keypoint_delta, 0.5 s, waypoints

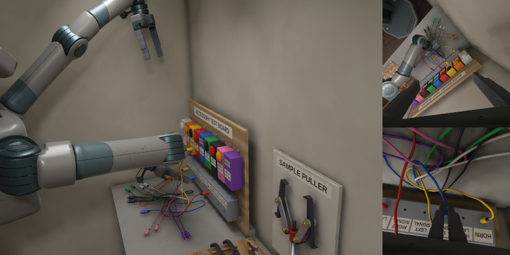R -63 637 1334, 76 59 26, -32 0 95, 9. L -163 86 1395, 22 97 -6, 28 0 96, 128. Base. Camera 1572, -2 28 96, 100 6 0

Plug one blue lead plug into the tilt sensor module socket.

R515499504501500497497500506 L499501500500499501502499500 B500500500
